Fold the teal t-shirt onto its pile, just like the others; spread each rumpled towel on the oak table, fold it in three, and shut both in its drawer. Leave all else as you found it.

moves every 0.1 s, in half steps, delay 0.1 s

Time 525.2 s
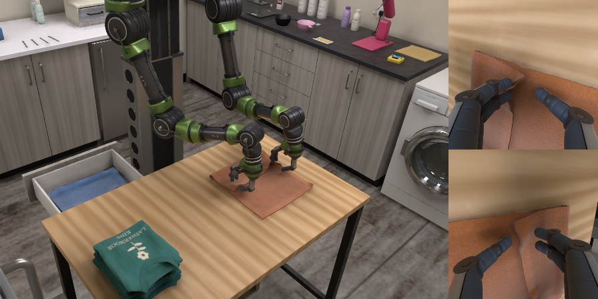C534 R522749566471590532441457568034t500474645i512525646m488525646e452704598 L565750602473592529570539440034t500526645i512475646m488476647e518707664

R513494480478500481500 L518498479476500477500
R514492477478500481500 L519498478476500477500
R517490475478500481500 L519496478478500481500
R518490472478500481500 L519494478479500482500
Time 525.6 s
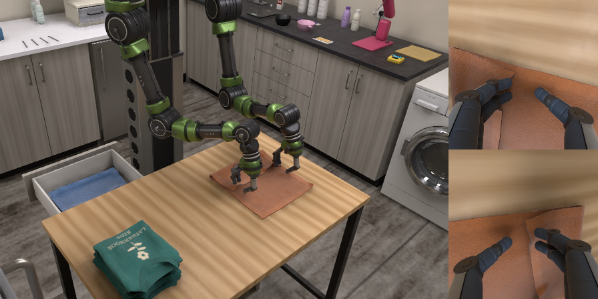C534 R525748562481596521437471572034t500474645i512525646m488525646e449706601 L569750598485597517573522436034t500526645i512475646m488476647e515709668

R521490470478500481500 L521492477482500483500
R524488468480500480500 L521490477483500485500
R526488467482500483500 L522488474485500488500
R528490466484500486500 L523486473489500490500
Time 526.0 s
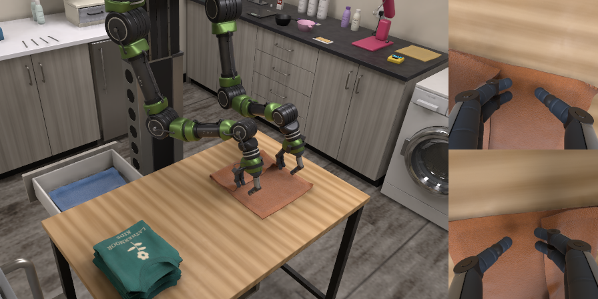C534 R529746557491599510434486574034t500474645i512525646m488525646e446707602 L572749594494600507575509434034t500526645i512475646m488476647e513709670

R528490466488500489500 L525482472490500492500
R528492466489500490500 L525480472493500493500
R523492469490500492500 L522480474494500494500
R519492474491500494500 L518482479494500494500
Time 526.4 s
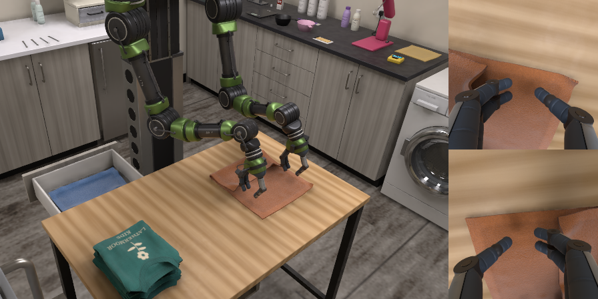C534 R534745551497600503434495575034t500474645i512525646m488525646e447706601 L576746589498600502575503434034t500526645i512475646m488476647e514709669

R511494484494500494500 L511488488
hold
hold
hold
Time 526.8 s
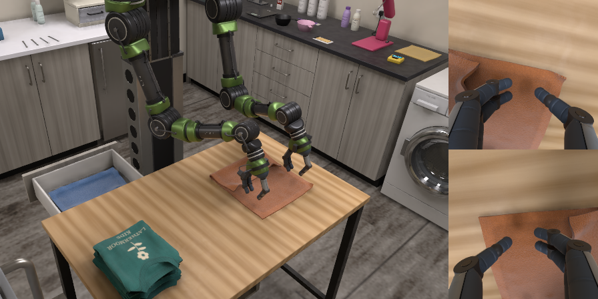C534 R536745548499600500434499575034t500474645i512525646m488525646e449706600 L579745587500600500575500434034t500526645i512475646m488476647e516708667

hold
R506500494 L505498492
R513500487 L509498485500502500500
R519500478 L515500476
R523502473 L520502473
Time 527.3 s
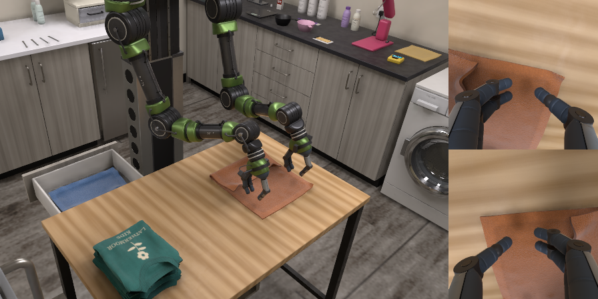C534 R536745548500600500434500575034t500474645i512525646m488525646e449705600 L579745586500600500575500434034t500526645i512475646m488476647e516708666

R525504472 L520504473500502500500
R522506474 L520504473500504500500
R519508478 L515506476
R516510480499498498500 L515508479
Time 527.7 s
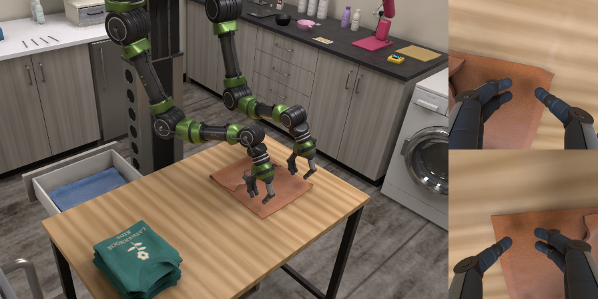C534 R541745543500600500434500575034t500474645i512525646m488525646e453703597 L583745582500600500574500433034t500526645i512475646m488476647e519706662

R512510482 L511510484500504500500
R510512486 L507512486
R505514490500500500500 L505514490
R505516492 L503516491499502498500
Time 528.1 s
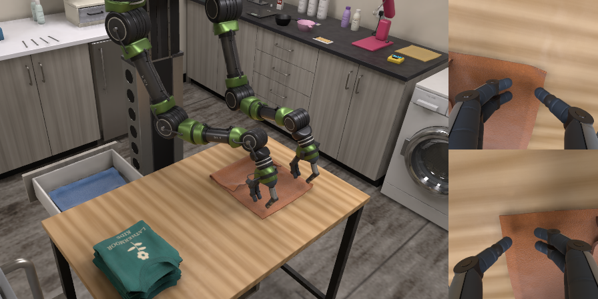C534 R543747540500600500433500574034t500474645i512525646m488525646e456701595 L585747578499600500573501431034t500526645i512475646m488476647e522705659

R503518493 L501520494
R502520496 L500520496499502498500
R501518497 L499518498500502500500
R500516500 L497514499
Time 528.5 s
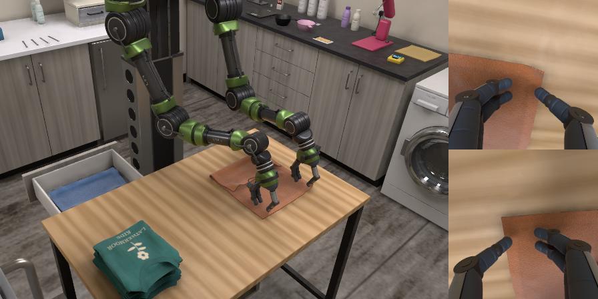C534 R544750539500600500433500575034t500474645i512525646m488525646e457701594 L586750577500600500572500431034t500526645i512475646m488476647e522704659

hold
L498504501
hold
L498500501
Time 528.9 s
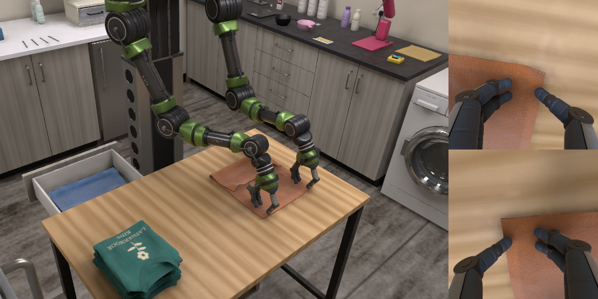C534 R544753539500600500433500575034t500474645i512525646m488525646e457701594 L586752577500600500572500430034t500526645i512475646m488476647e522704659

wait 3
R498500501 L498500501
R498504501 L498504501
R498506501 L498506501
R498508501 L498508501
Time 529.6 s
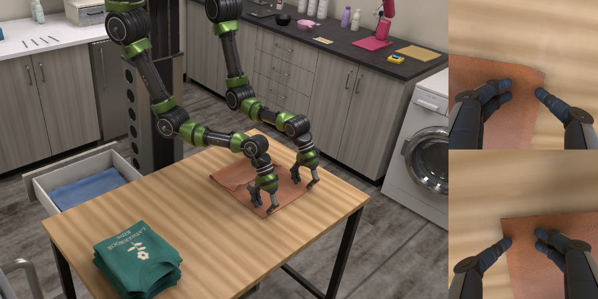C534 R544753539500600500433500575034t500474645i512525646m488525646e457701594 L586753577500600500572500430034t500526645i512475646m488476647e522704659

R498508501 L498508501
L498510501i500501500
R498504501 L498508501t500500501m500499500
L498506501t500499501m500498500
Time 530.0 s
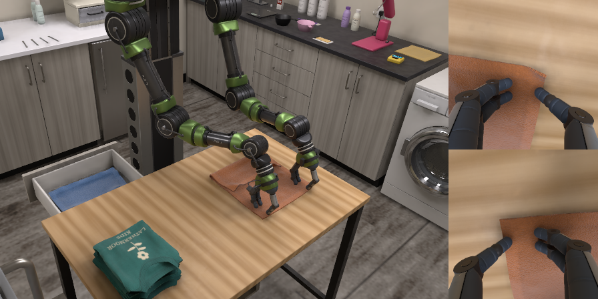C534 R544753539500600500433500575033t500474645i512525646m488525646e457701594 L586753577500600500572500430033t500526645i512475646m488476647e522704659

Ri500500501m500499501
hold
Li500501501
R498506501
hold
Rt500500501 L498506501
Rm500499500 Lm500498501
R497506502t500505500i500494500m500494500 L497506502t500494500i500506500m500504501
R495506503t500506500 L496506505
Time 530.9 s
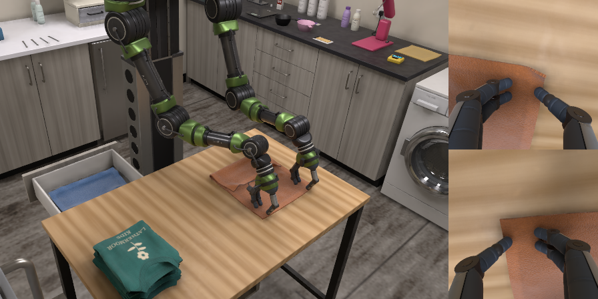C534 R544753539500600500433500575033t500474646i512525647m488525647e457701594 L586753577500600500572500430033t500526646i512475647m488476646e522704658

R493506507 L493506507t500494500m500505500
R491504508t500506500i500494500m500494500 L493506507t500494500i500506500m500506500
R491506508t500506500i500494500m500494500 L491506508t500494500i500506500m500506500
R491506508t500506500i500495500m500494500 L491506508t500494500m500506500
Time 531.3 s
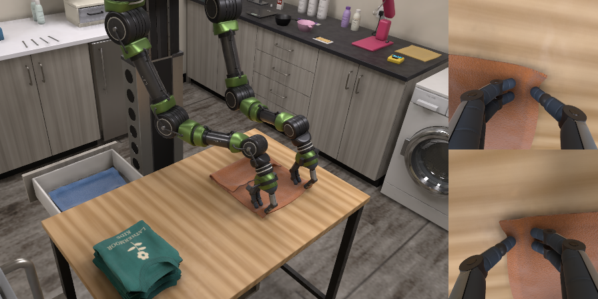C534 R543753540500600500433500575021t500481646i512519647m488519647e456701594 L585753578500600500572500430021t500519646i512481647m488480647e522704659

R491506508t500506500i500494500m500494500 L491506508t500494500i500506500m500506500
R491506508t500506500i500494500m500494500 L491506508t500494500i500505500m500506500
R491506508t500506500i500495500m500494500 L491506508t500494500i500505500m500505500
R491506508t500506500i500494500m500494500 L491506508t500494500i500505500m500506500
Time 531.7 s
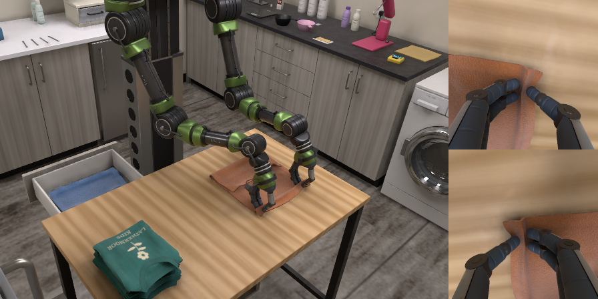C534 R542753541500600500433500575009t500487646i512513647m488513647e455702595 L584753579500600500572500430009t500512646i512486647m488486647e521705660

R493506507t500506500i500494500m500494500 L493506507t500493499i500505500m500505500
Rt500506500i500494500m500494500 Lt500493499i500505500m500505500
Rt500502499i500494499m500494499 Lt500498499i500505500m500506500
Ri500493499m500493499 Li500506500m500506500
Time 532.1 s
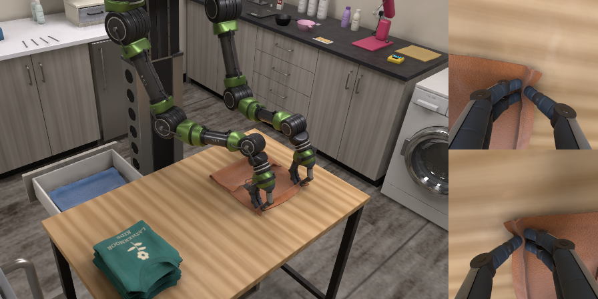C534 R542753541500600500433501575002t500490647i512509648m488509648e454702596 L583753579500600500572500430003t500510647i512490647m488490647e520706661

Ri500493499m500492499 Li500507499m500502499
R497506502i500493499m500497499 Li500507499
Rt500510496i500494497m500493497 Lt500491496i500505497m500506497
Rt500523489i500485492m500484492 Lt500483492i500511494m500512495
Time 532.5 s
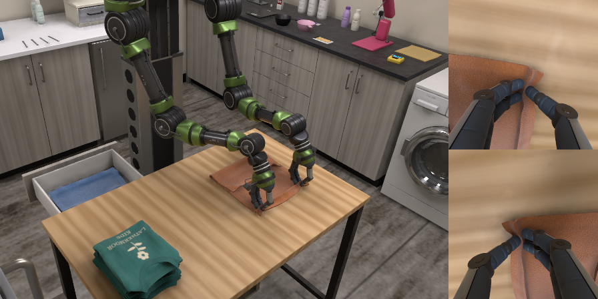C534 R541753542500600500433500575001t500488647i512506648m488506648e454702596 L583753580500600500572500430003t500512647i512492648m488491647e520706661

Rt500533480i500477486m500476486 Lt500476487i500516491m500518492
Rt500534478i500475485m500474485 Lt500475487i500518492m500519492
Li500517492
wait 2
R497500502500500500500 L498500504499500498500
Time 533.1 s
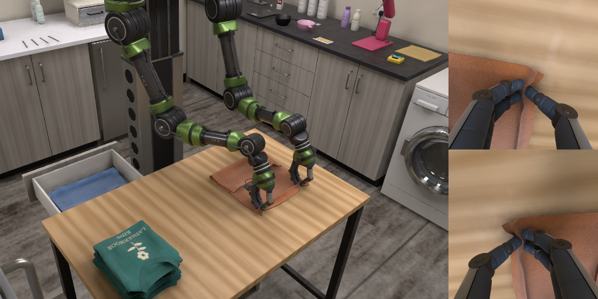C534 R542753542500600500433500575000t500490646i512505647m488505647e454703596 L583753579500600500572500430001t500510646i512493646m488492647e520706661

R495496503499500498500 L496496505
R493488504496500498500 L494488506497500495500
R491480508494500494500 L491480508496500493500m500518491
R490472511493500493500 L490470511495500492500
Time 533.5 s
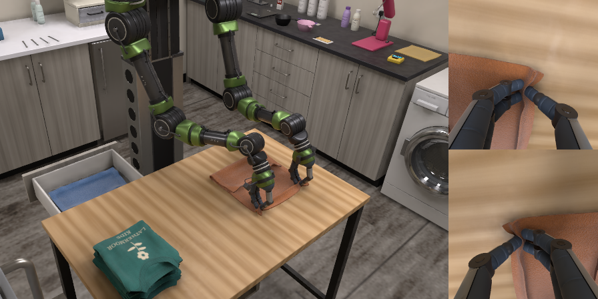C534 R541752542501600499433502575000t500490646i512505647m488505647e453703597 L583753580501600499572498430001t500510646i512493646m488492647e519706662

R489468512493500493500 L489466512493498493500
R489464512490500492500 L487464513492498491500
R487464513490500492500 L487464513491498489500
R485464514489500490500 L485464514491498489500
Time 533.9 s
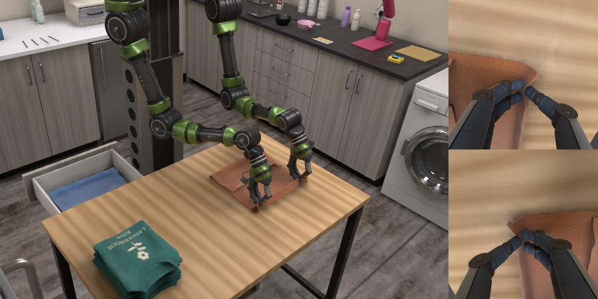C534 R540748544505600494433508574000t500490646i512505647m488505647e450705599 L581748581506600495572492431001t500510646i512493646m488493647e516708665

R485464517489500490500 L484462515491498489500
R481464519488500489500 L481464519490498488500
R481464522488500489500 L482464521489500486500
R479466523487500487500 L479466523489500486500
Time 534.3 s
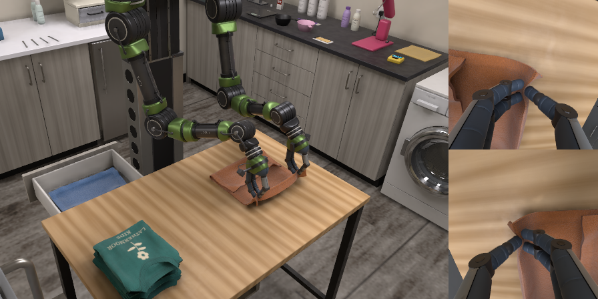C534 R538742546511599488434516573000t500490646i512505647m488505647e445707602 L579742584512599490572484432001t500510646i512493646m488493647e513709670

R477468524485500488500 L479466523489498486500
R476470525485500488500 L476468525486498485500
R475472528485500488500 L475472528486498485500
R473476529485500488500 L472476530486498485500
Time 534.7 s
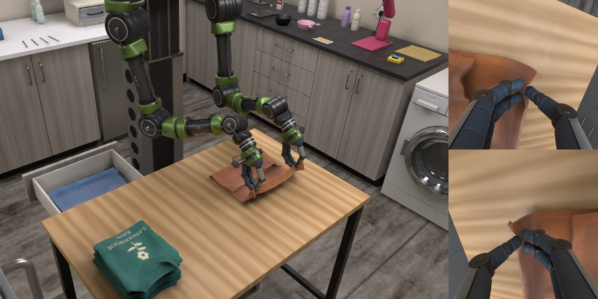C534 R535737549517597481435526572000t500490646i512505646m488505647e438709607 L576737587520597483571474434000t500510646i512493646m488493646e508711677

R471478533486500485500 L470478531486498485500
R469482534486500485500 L469482534486498485500
R468486535483500485500 L468486535486500485500m500517492
R466492536483500485500 L466492536485498484500
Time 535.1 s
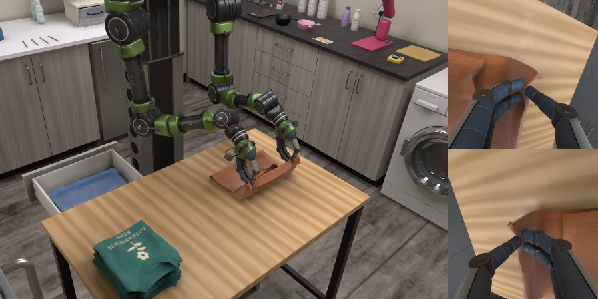C534 R530734554524593473438536569000t500490646i512505646m488505647e430711611 L572733592528593476569463437000t500511646i512493646m488493646e502712686

R466498539480500484500 L466498539483498480500
R464502540479500482500 L464504540481498479500
R462506541478500481500 L463506543481500479500
R460512542478500481500 L462510541481500479500
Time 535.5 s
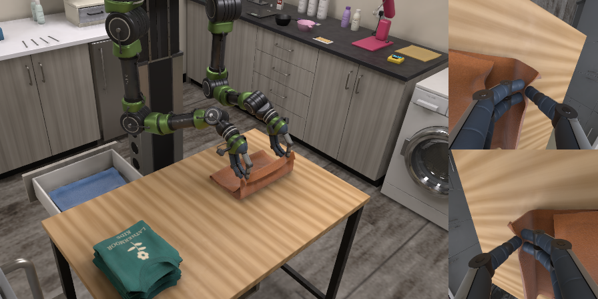C534 R525733560532587463442549565000t500490646i512505646m488505647e418712616 L567733598537587468565451442000t500511647i512493646m488493646e495712698

R462514541480500480500 L462514541480498480500
R462518541480500480500 L462518541480498480500
R464522540478500481500 L462522541480500480500
R465524542479500482500 L464524540481500479500
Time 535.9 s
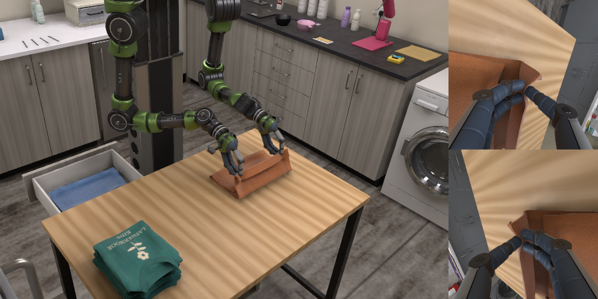C534 R520735566541579454448562559000t500490646i512505646m488505647e405712619 L561735604547579460559438449000t500511647i512494646m488493646e489709712

R466526539479500482500 L464526537483500480500
R469526537481498481500 L468528535483500480500
R469528534482498483500 L468526532481500481500
R473528532482498483500 L472526530482500483500
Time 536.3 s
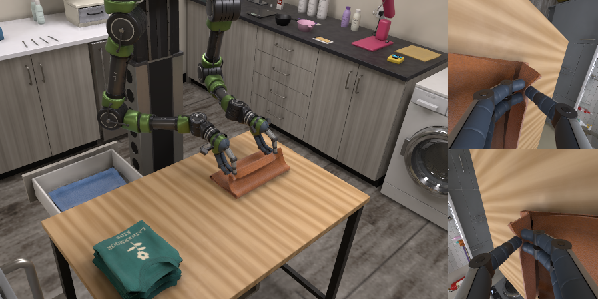C534 R515739572548569446454573551000t500490646i512505646m488505646e395710618 L556739610555569453552428455000t500511647i512494646m488494646e487705723

R475526528483500485500 L474524526485500484500
R479524523484500486500 L476522522486500485500
R482520521488500489500 L480520520487500487500
R485516517489500490500 L484516515488500489500
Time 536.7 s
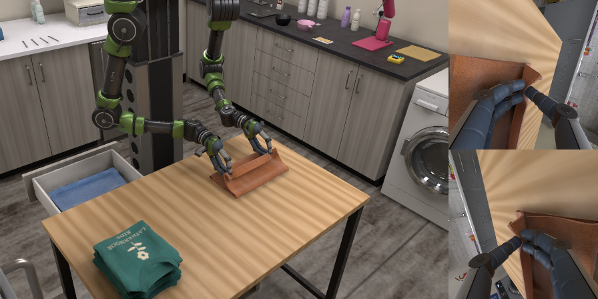C534 R511743576553559440460580544000t500490646i512505646m488505646e390708616 L552743614561560448546420461000t500511647i512494646m488494646e488703730

R487512513493500493500 L489512512492500491500
L493506507
hold
hold
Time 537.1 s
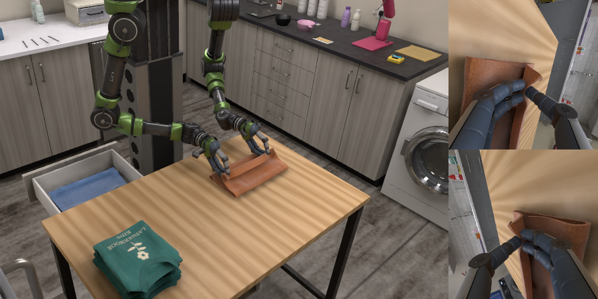C534 R509745578556555438464584541000t500490646i512504646m488505646e389708614 L551745615563555445542416465000t500511647i512494646m488494646e490702732

hold
hold
hold
L500502500
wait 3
